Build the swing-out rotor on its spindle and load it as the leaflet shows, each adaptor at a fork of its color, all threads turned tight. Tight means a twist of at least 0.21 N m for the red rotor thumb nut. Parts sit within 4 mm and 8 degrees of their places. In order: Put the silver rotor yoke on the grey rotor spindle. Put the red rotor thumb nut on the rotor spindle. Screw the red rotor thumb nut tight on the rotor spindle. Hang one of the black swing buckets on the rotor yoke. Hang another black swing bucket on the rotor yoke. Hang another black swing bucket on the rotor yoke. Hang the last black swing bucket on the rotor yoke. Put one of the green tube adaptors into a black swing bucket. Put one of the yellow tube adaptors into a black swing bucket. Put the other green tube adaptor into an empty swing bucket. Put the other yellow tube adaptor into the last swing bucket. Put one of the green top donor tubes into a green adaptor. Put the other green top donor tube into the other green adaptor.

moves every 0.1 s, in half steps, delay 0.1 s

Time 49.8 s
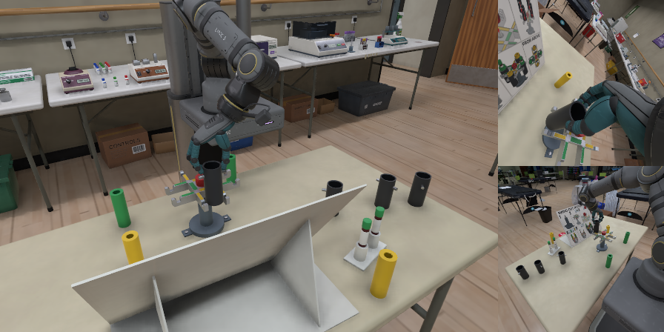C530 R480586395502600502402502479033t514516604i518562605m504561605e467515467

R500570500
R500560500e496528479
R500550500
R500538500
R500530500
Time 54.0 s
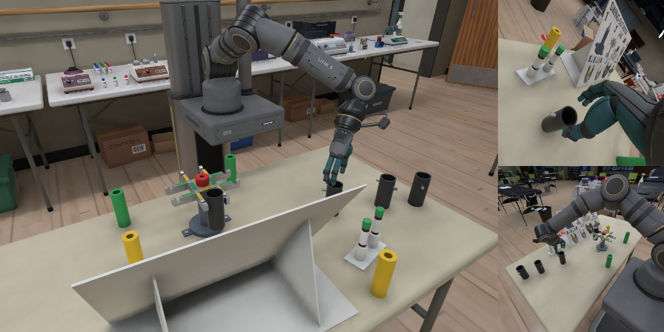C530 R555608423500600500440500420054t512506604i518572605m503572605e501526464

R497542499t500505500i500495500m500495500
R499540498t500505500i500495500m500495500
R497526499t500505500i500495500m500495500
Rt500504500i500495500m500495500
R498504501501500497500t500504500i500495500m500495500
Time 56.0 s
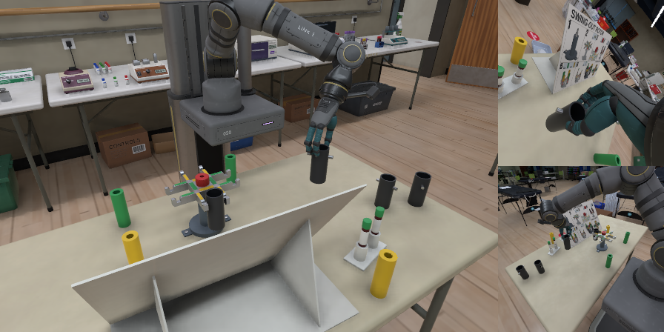C530 R542587420501600499432500427033t513515604i517561605m503560606e489514468

R371462471501530502500e437462531
R369470472500532500500e442468531
R368472470500532500500e446472531
R367474471500532500500e450476530
R367472471501530502500e456480529
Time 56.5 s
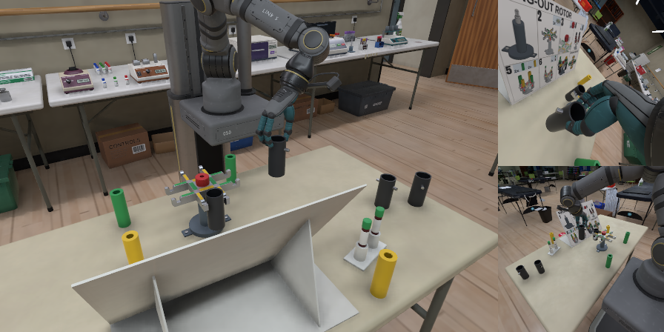C530 R513578413501600499416500445033t513515604i517561605m503560606e476506475

R367472471501530502500e461484524
R369474472501532502500e464490522
R369474472500532500500e466494517
R368474472500532500500e468498512
R369474472500530500500
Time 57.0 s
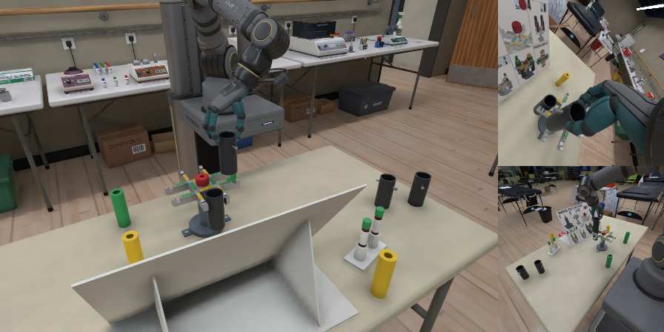C530 R488573408500600500407500464033t513515604i517561605m503560606e467503480

R371482471501530502500
R379498473501528502500
R402526480501524502500
R430552486500516500500t500516497m501494498
R462560490e479524479
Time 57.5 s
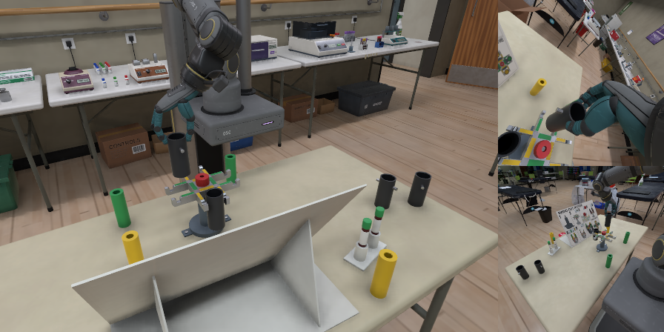C530 R460572402500600500401500485033t513515604i517561605m503560606e461504480

R482554496498504501500e484520481
R495534498
hold
hold
hold
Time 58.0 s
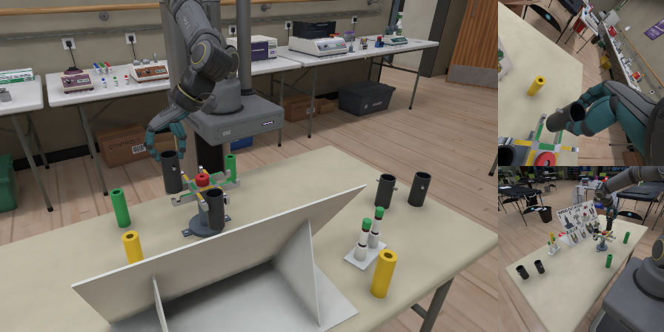C530 R457581401500600500401500488033t512515604i517561605m504560605e458508476

hold
R501500502500498500500
R499506503497498499500
R499514503
R499524503
R500540500
R500554500
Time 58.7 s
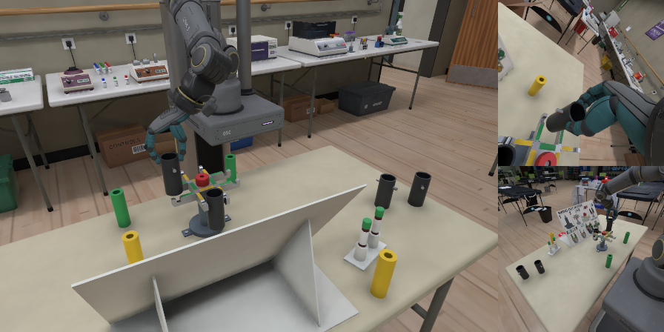C530 R457583401500600498401500487033t512515604i517561605m504560605e458508477

R500566500
R500568500
R500562500
R500550500e491522482
R500538500
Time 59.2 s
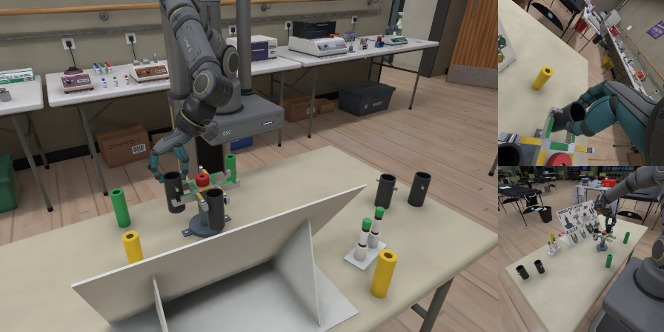C530 R457596401500600499401500487033t512515604i517561605m504560605e457512472

R500530500
hold
R500508500
hold
hold
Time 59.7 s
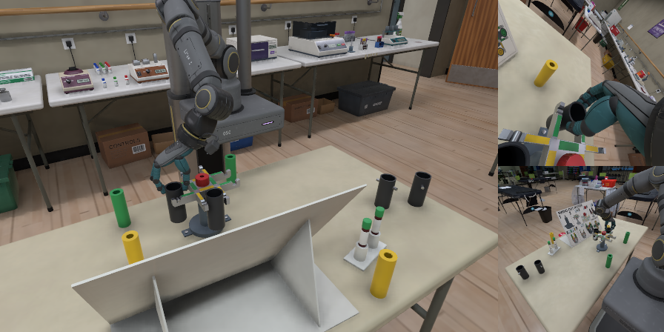C530 R457602401500600498401500487033t512515604i517561605m504560605e456515470

hold
Rt501513498i500492499m500496499
R500498500t500504500i500497500m500499500
Rt500499500i500501500m500501500
Rt500499500i500501500m500501500
Rt500499500i500502500m500502500
R502496499t500498500i500502500m500503500
R502480499t500495500i500506500m500507500
R503458501500498500500t500492500i500509500m500510500
R515434504500494500500t501494500
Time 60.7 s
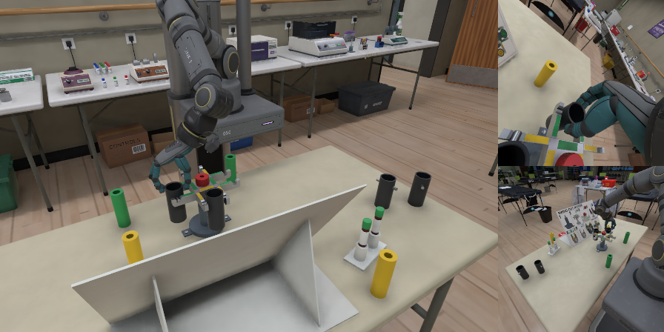C530 R457601401501600499401500487041t512511605i518565606m503565606e456514470

R533424508500488500500t501497500
R564438512500478500500e520466530
R595462520500468500500e522472522
R617488524501458502500e527480513
R630502527501454502500e532486506
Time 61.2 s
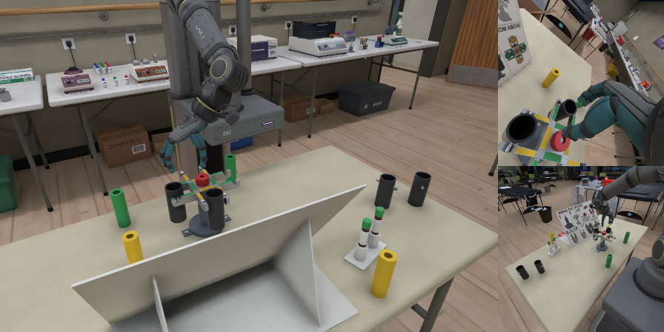C530 R468589404501600498404500473054t513506605i518572606m503573606e459507476

R635510528501452502500e533492499
R638514529502452499500
R635514528502452499500
R635514528502452499500
R635514528500452500500e538510481
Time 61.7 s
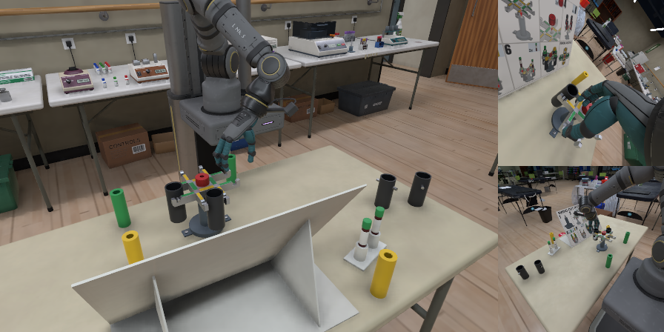C530 R496591410500600499418499442054t513506605i518572606m503573606e467506476

R636514530500452500500e538516478
R635514528500452500500e539520476
R635512528500452500500e544522476
R635512528502452499500e548524476
R635514528502452499500e553526476
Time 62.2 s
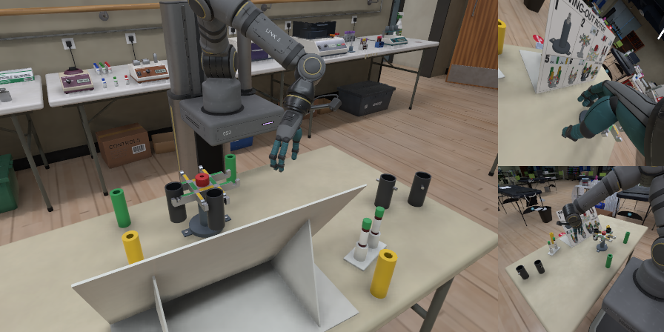C530 R525594416499600499444499417054t513506605i518572606m503573606e475509472

R635514528501452497500e555530477
R635514528499452498500e556534478
R633514529499452498500e560536481
R633512529500452500500e563540484
R635512528500452500500e565542487
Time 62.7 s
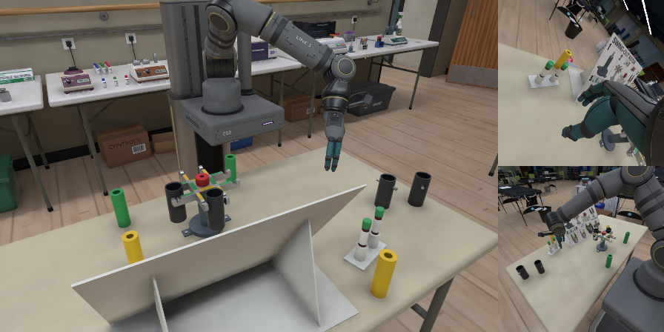C530 R553597422500600500475500403054t513506605i518572606m503573606e487515467

R635512528500452500500e568546493
R634514527499452498500e570548496
R630514527499454498500e568550502
R615524523501458497500
R592534519501466497500
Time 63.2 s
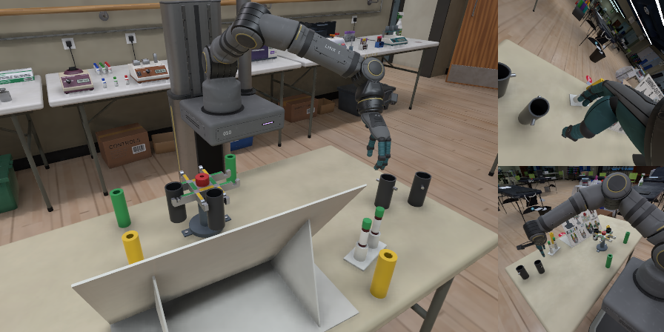C530 R582599428499600500509500400054t513506605i518572606m503573606e502525465

R557542512499478498500
R530542505
R509530500499496498500
hold
R499502498
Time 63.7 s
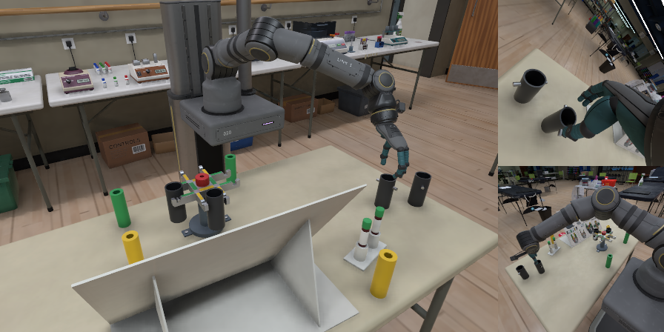C530 R592607431500600500522500402054t513506605i518572606m503573606e510533466

hold
hold
R497516499
R495532498t500503500i500499500m500497500
R495544498t500505500i500497500m500495500
R497542499m500495500
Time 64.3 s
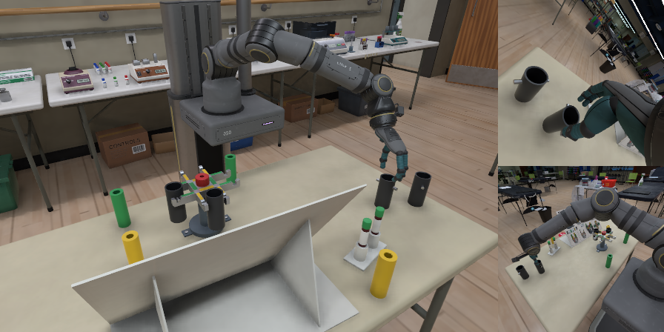C530 R592611430500600500522500402052t513507605i518572606m503571606e511534466

R500528500t500504500i500496500m500494500
Rt500504500i500496500m500494500
Rt500504500i500496500m500494500
Rt500504500i500495500m500494500
R497498499t500504500i500495500m500494500
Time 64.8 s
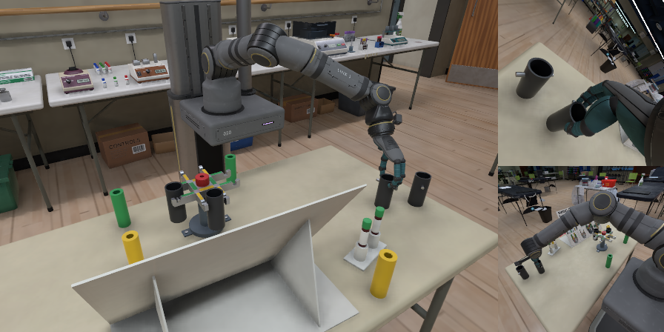C530 R592615430500600500522500402040t513513605i518566606m503563606e512537466

Rt500499500i500494500m500499500
Ri500494500m500500499
R498496501t500502500i500498500m500497499
R497480499t500511499i500496499m500495499
R493458499500502500500t501517497i500493498m500494498e486482498
